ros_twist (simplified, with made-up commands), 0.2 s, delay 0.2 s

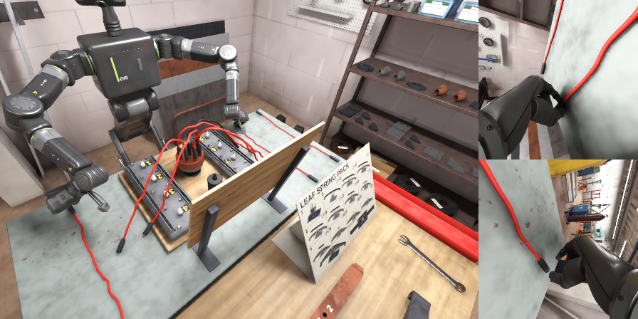R 437 -461 48, -64 -6 -77, 9 -100 0, 17, tips 15 24 124, 15 69 125, 6 43 74, -10 40 66, -21 39 60. L 401 396 15, -56 6 -83, -10 -99 0, 1, tips 14 -36 122, 17 -61 124, 6 -44 69, -10 -40 61, -21 -40 56. Base. Camera 1198 -338 764, -53 50 -68, 66 75 5

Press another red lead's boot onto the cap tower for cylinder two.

right_twist: {linear: {x: 0.000, y: 0.000, z: 0.000}, angular: {x: 0.00, y: 0.00, z: 0.00}}
right_gripper: {position: 0.017}
right_thumb: {thumb_x: 0.000, thumb_y: 0.000, thumb_z: 0.000}
right_index: {index_x: 0.000, index_y: 0.000, index_z: 0.000}
right_middle: {middle_x: 0.000, middle_y: 0.000, middle_z: 0.000}
right_ring: {ring_x: 0.000, ring_y: 0.000, ring_z: 0.000}
right_little: {little_x: 0.000, little_y: 0.000, little_z: 0.000}
left_twist: {linear: {x: -0.001, y: -0.001, z: 0.039}, angular: {x: 0.00, y: 0.00, z: 0.00}}
left_gripper: {position: 0.000}
left_thumb: {thumb_x: 0.000, thumb_y: 0.000, thumb_z: 0.000}
left_index: {index_x: 0.000, index_y: 0.000, index_z: 0.000}
left_middle: {middle_x: 0.000, middle_y: 0.000, middle_z: -0.005}
left_ring: {ring_x: 0.000, ring_y: 0.000, ring_z: 0.000}
left_little: {little_x: 0.000, little_y: 0.000, little_z: 0.000}
cmd_vel: {linear: {x: 0.000, y: 0.000}, angular: {z: 0.00}}
